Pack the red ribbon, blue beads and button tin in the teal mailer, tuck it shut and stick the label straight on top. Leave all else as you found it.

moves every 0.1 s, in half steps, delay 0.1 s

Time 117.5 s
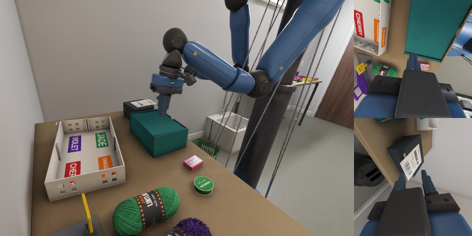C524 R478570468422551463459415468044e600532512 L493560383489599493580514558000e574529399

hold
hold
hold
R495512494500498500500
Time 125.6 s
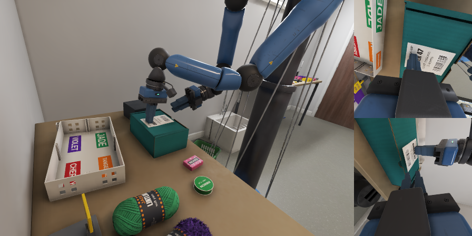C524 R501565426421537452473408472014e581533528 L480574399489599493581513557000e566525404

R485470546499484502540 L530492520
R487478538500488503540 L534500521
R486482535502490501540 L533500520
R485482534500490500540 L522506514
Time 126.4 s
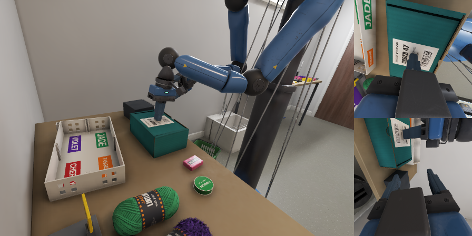C524 R494556443431537438479407468089e601529525 L488575404489599493581514557000e574529406

L500508500
hold
hold
L500502500
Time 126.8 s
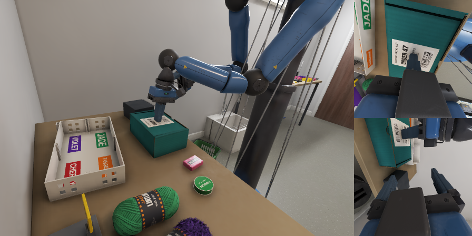C524 R495555443431537438480407468094e600529525 L488575404488599492581514557000e574529406

L500486500
L511476508
L539482527
L551498536
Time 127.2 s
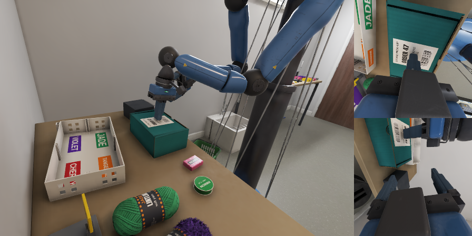C524 R494556443431537438479407468094e600529525 L491572407488599493581514557000e577530407

L533514523
L510520507
L498520499
L497516498
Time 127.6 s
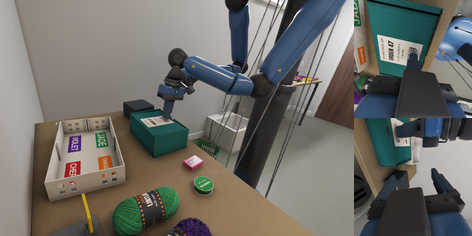C524 R495555443431537437480407468094e600529525 L496575410488599492581514557000e581532407

hold
hold
L501484498
L505460494500500500540
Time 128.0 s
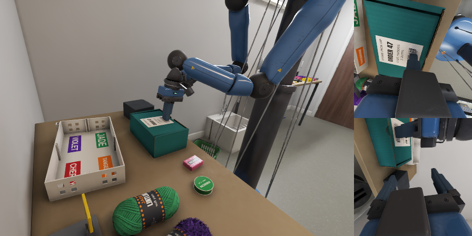C524 R495555443431537437479407468094e600529525 L496575410489599493581514557000e581532407

L523450477499500504540
L544454458498500509540
L558460446497500510540
L562464444499500512540
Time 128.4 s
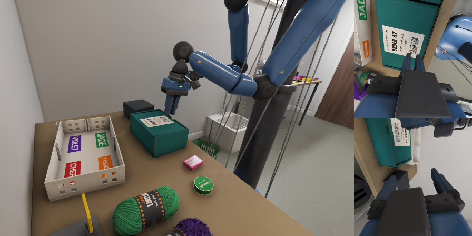C524 R494556443431537437479407468094e600529525 L502565403484598492580518557028e589534405

L560468445500500510540
L554470448498500509540
L541476459498500506530
L529484472498500503500
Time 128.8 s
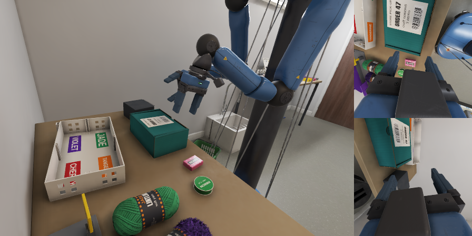C524 R494555443431537437479407468094e600529525 L515558391476597491579524557085e601537403

L515492486499500502500
L505496496
hold
hold
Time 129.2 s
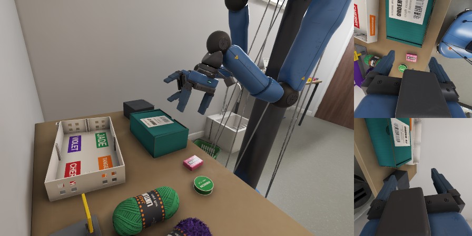C524 R494555443431537437479407468094e600529525 L518556389475596491578526557094e603537403

hold
hold
hold
L500500500
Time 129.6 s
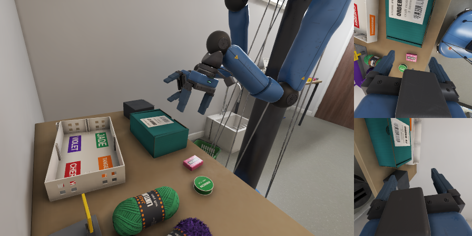C524 R494555443431537438479407468094e600529525 L518556389475596491578526557094e603537403

hold
hold
hold
hold
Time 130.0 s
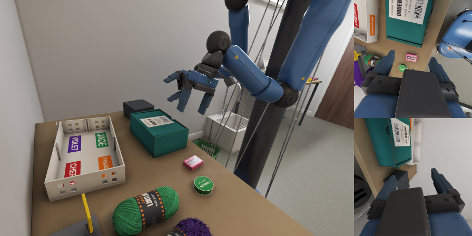C524 R494555443431537438479407468094e600529525 L518556389475596491578526557094e603537403

done
